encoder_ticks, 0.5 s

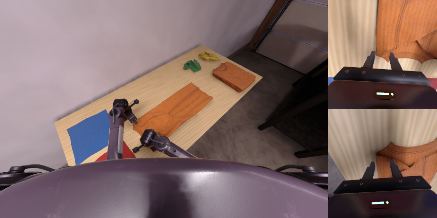R joints 3 6 -59 94 -6 -87 -65, 302 73 855, 11 0 -99, 77 64 8, 44. L joints 5 -7 12 86 -14 -90 -48, 472 216 855, 0 -14 -99, -76 -64 9, 42. Torso joints 881. Base. Head 0 58. Camera 122 1 1577, 53 0 -85, 0 -100 0
2085,2115,1374,3114,1984,1058,1313,44,2104,1968,2187,3023,1892,1018,1504,42,881,0,0,2048,2048,2709

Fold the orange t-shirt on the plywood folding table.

2090,2117,1365,3064,1986,1107,1320,44,2110,1980,2179,2966,1897,1069,1508,42,881,0,0,2048,2048,2709
